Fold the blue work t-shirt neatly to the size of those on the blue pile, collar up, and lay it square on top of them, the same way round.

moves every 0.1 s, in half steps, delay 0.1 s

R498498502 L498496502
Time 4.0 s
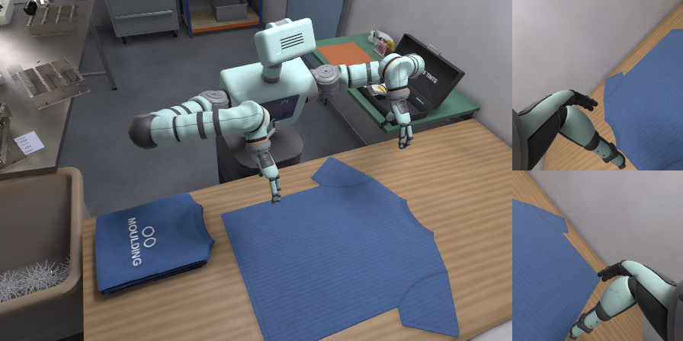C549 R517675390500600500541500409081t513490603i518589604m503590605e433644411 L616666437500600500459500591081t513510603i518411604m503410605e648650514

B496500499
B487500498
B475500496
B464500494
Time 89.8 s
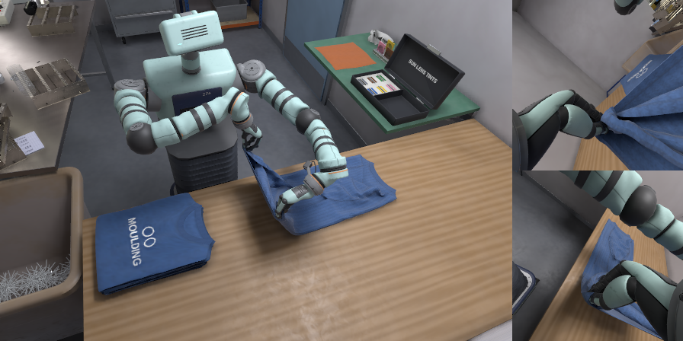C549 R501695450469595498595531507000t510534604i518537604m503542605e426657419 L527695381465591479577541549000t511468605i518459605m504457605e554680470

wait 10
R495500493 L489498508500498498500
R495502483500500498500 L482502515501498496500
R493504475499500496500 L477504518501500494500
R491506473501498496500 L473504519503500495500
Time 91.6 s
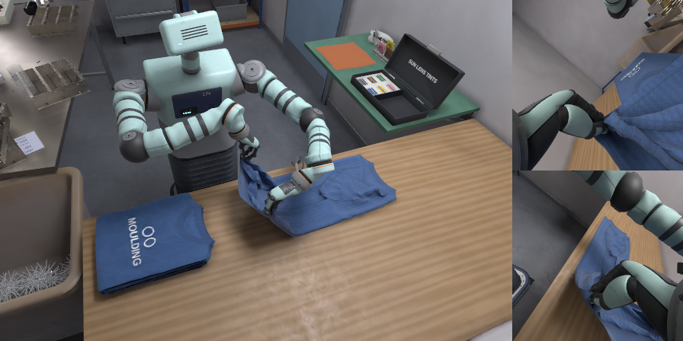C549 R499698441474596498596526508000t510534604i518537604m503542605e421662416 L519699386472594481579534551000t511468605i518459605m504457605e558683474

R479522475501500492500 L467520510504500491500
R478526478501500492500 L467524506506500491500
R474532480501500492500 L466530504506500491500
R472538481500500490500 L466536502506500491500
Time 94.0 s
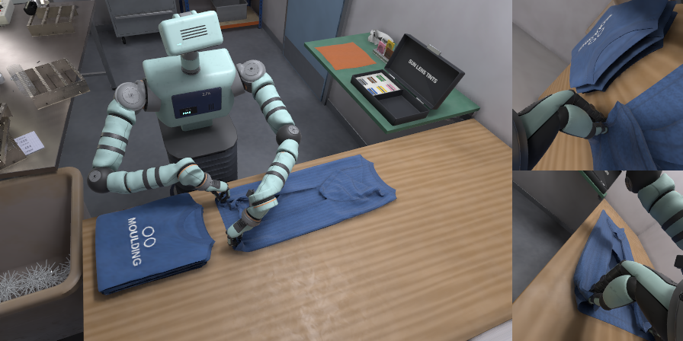C549 R478740426503600500600497508000t510534604i518537604m503542605e381706420 L494740383504600502584496554000t511467605i518460605m504457605e538691461

hold
hold
hold
R502496502
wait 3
R498498500t507533481i497482489m501490494 Lt507465480i497520488m500510494
R496498501t504513493i499500498m500503498 L498496502t504485493i499502498m500497498
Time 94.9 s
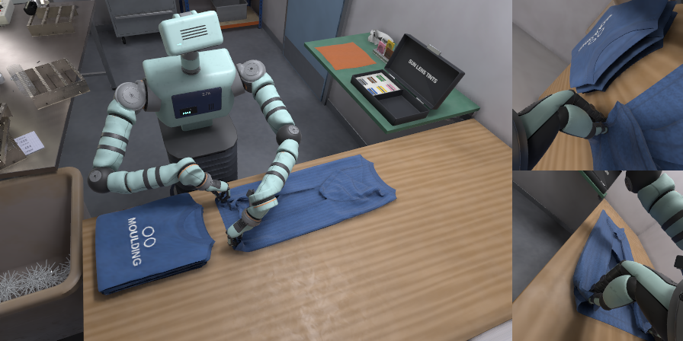C549 R478740426503600500600497508000t510534604i518537604m503542605e382706419 L494740383503600502584496554000t511467605i518460605m504457605e538692461

R496496501t503488500i501522503m500516500 L496496501t502511500i500482501m500484500
R496496501t503478500i501527502m500519500 L496496501498500502500t502522500i500476501m500480500
R494498501t504474501i500525501m501518501 L496496501t503525500i499476499m501480500
R494498501t501484500i499515499m500512500 L496496501t501516500i500485499m501489500
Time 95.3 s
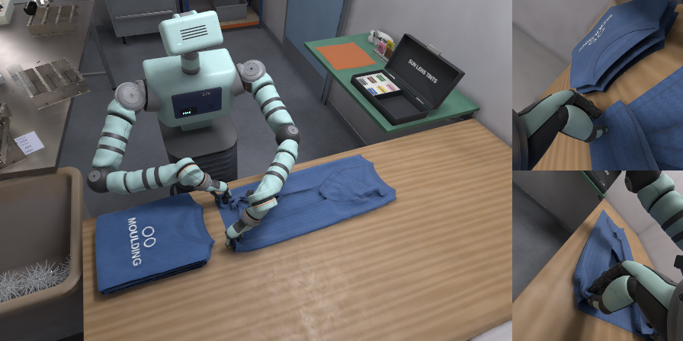C549 R477740426503600500600497508014t512527604i518552606m503554605e381706420 L493740383503600501584497554014t512473604i518447606m503444605e537692461

R494496501t500494500i499506499m500506500 L496496501t500506499i500494499m501496500
R494496501500500502500t499500500 L496496501500500502500t500501500i500499500
R494494501 L494494501498500502500t500499500
R496490501498502502500t500501500i500499500 L494490503
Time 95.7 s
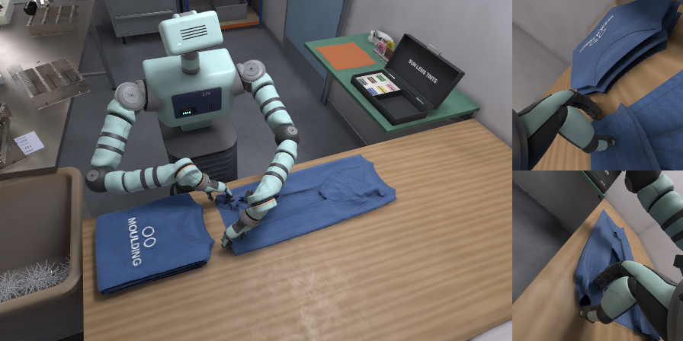C549 R476740426503600500600497508042t513512604i517566605m503566605e380705420 L493740382502600501584498554042t513488604i518433605m504434605e537692461

R494478503498504502500 L494478503498498502500
R494466503500506502500 L496464501498494502500
R495460505500506502500 L498456500498492502500
R497458507500508502500 L498456502498490502500
